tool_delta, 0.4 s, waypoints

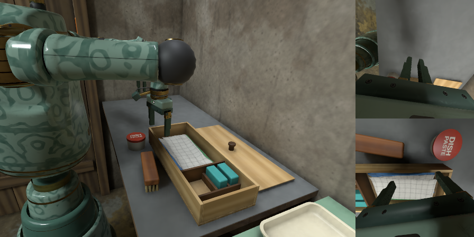R -61 339 708, 0 100 0, -59 0 81, 100. L -175 277 1015, 1 100 0, 92 -1 39, 16. Base. Camera 1263, 1 39 92, 100 -3 0

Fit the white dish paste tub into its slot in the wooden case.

R545603533500500489500 L500500500 B500500500
